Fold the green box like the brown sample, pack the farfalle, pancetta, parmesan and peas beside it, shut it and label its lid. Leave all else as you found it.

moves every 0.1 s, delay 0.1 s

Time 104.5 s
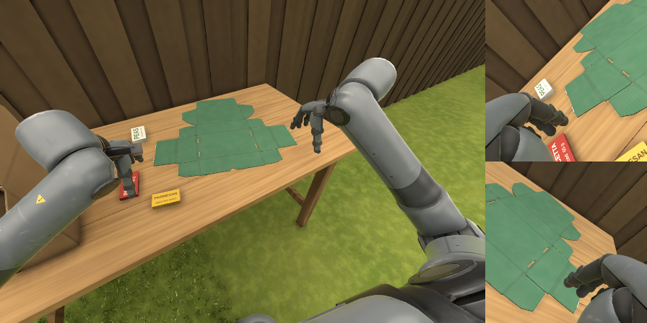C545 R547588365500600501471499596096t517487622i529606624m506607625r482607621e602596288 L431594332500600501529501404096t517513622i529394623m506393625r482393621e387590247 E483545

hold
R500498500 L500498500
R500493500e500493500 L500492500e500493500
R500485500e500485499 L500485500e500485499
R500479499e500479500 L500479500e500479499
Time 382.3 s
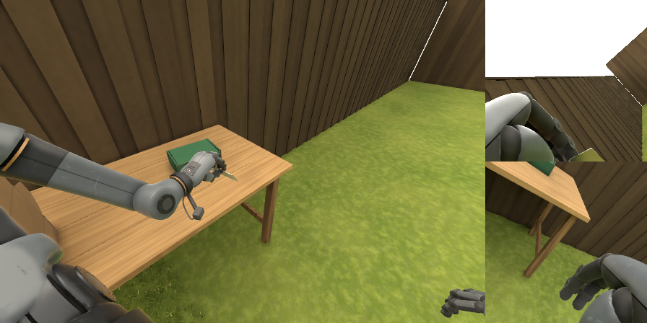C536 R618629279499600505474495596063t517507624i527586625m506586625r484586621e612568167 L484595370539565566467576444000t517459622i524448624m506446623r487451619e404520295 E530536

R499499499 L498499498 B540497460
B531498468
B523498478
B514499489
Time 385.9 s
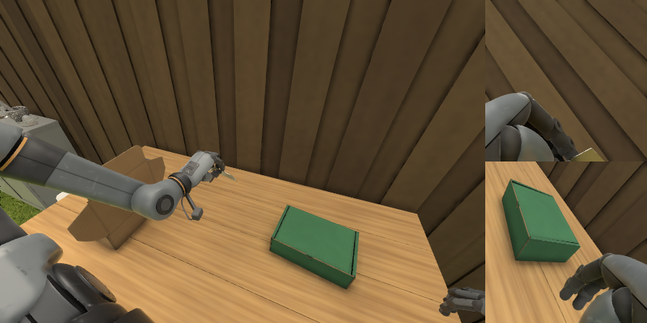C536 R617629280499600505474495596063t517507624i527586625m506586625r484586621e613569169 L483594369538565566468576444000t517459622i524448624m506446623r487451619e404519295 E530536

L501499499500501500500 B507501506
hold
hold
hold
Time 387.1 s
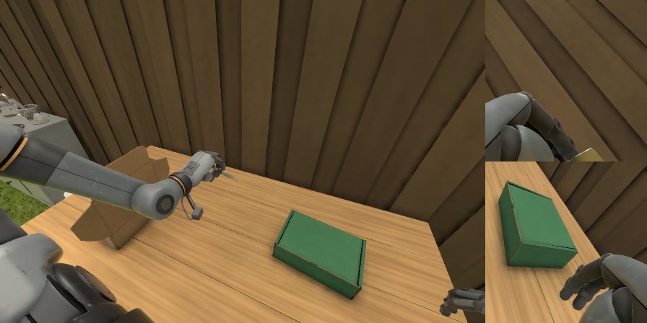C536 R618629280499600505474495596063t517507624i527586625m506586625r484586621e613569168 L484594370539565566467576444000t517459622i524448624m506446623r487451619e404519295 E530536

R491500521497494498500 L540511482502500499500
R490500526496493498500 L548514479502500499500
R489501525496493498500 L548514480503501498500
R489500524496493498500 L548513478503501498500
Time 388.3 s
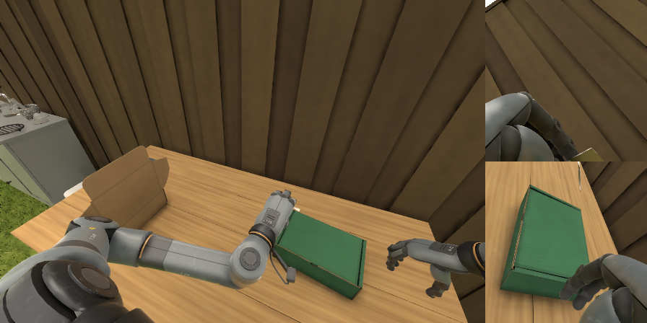C536 R605629311509599489447514583063t517507624i527586625m506586625r484586621e620584209 L542613343543554572472584454000t517459622i524448624m506447623r487451619e425605311 E530536

R489500525496493498500 L545520479502501498500e546528495
R489500525497494498500 L544520480502500498500e546523493
R489500523497494498500 L541519481e543518493
R493500514 L525512487501501499500
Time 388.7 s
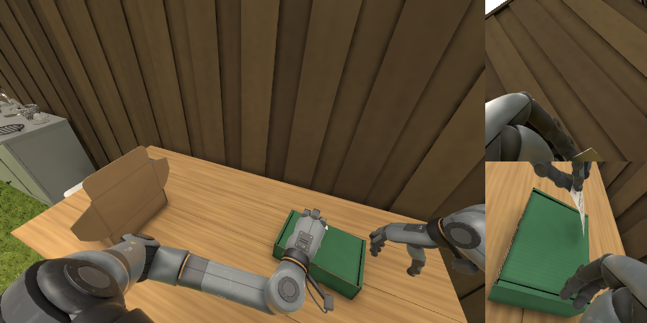C536 R600630321513598484439521577063t517507624i527586625m506586625r484586621e618585224 L561622335544550574474586457000t517459622i524448624m506447623r487451619e446615308 E530536

L509503495
hold
hold
hold
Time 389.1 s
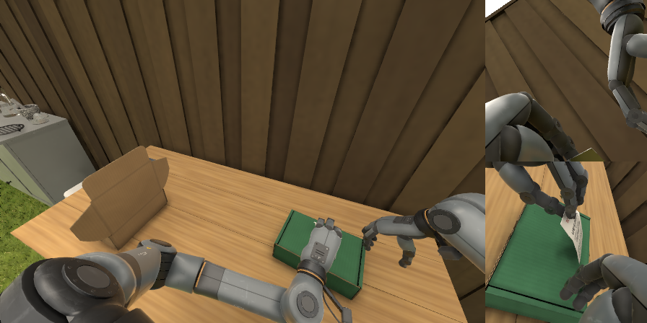C536 R599629322513598484439521576063t517507624i527586625m506586624r484586621e618585225 L564622334545550574474587457000t517459622i524448624m506447623r487451619e448616308 E530536

hold
L499501501
hold
hold
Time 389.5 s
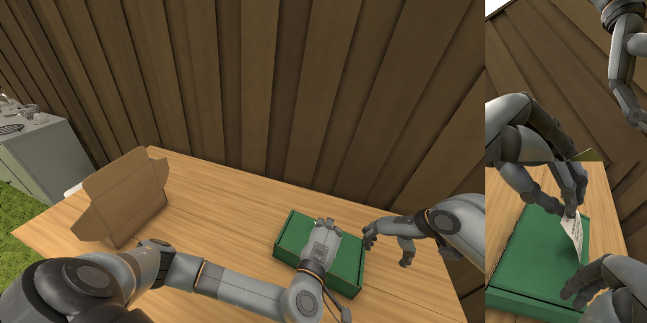C536 R599630322513598484439521576063t517507624i527586625m506586625r484586621e618585225 L563623334545550574474587457000t517459622i524448624m506447623r487451619e447616308 E530536

hold
hold
R495502504 L498510498
R489503507 L496519495
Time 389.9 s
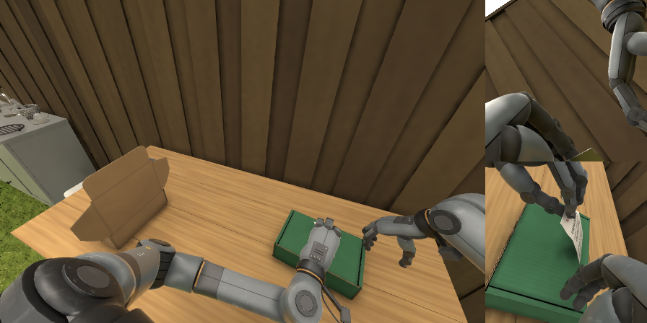C536 R599630323513598484439521576063t517507624i527586625m506586624r484586621e618586226 L563624334545550574474587457000t517459622i524448624m506447623r487451619e447616307 E530536

R485503508 L495521493
R486503508 L496518493
R486503508500499500500 L496517493
R487503508 L496516492
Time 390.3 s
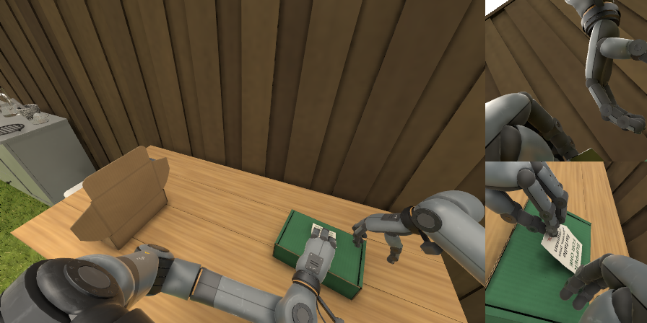C536 R593631326513598484438521576063t517507624i527586625m506586624r484586621e616587230 L561633331545550574474587457000t517459622i524448624m506447623r487451619e446618305 E530536

R487503509 L496516493
R486503509 L496515494
R486503508 L497513496
R485504509 L498511497
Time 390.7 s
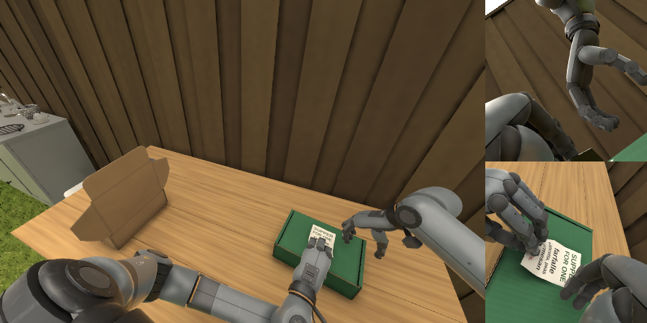C536 R586633331513598484438521576063t517507624i527586625m506586624r484586621e614588234 L560639328545550574474587457000t517459622i524448624m506447622r487451619e446619302 E530536

R477509513 L499507498
R470513518
R474514516
R484514510
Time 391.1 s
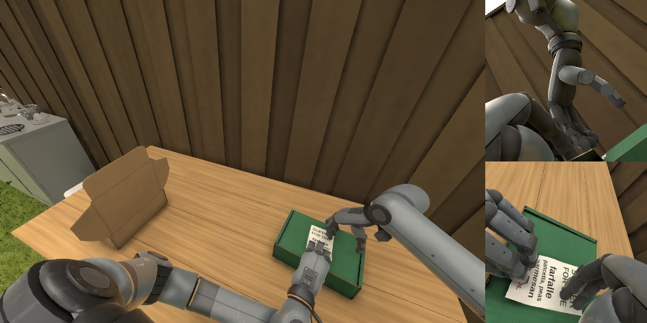C536 R576638337513598483438521576063t517507624i527586625m506586624r484586621e609591241 L560641327545550574474587457000t517460622i524448624m506447622r487450620e446620302 E530536

R492513504
R496511502
R498507501
hold
